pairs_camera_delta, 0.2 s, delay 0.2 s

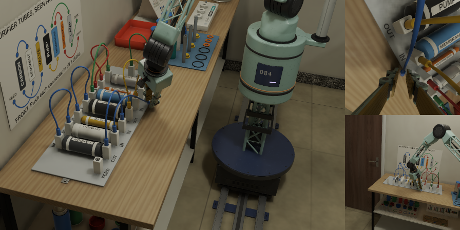R -91 -62 1826, -12 48 87, -59 -74 32, 24. Base. Camera 1075, 5 -81 -59

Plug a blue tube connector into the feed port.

position x=+0 y=+1 z=+2 rotation rx=-0.2 ry=-0.2 rz=+0.0 | base forward=+0 left=+0 turn_left=+0.0
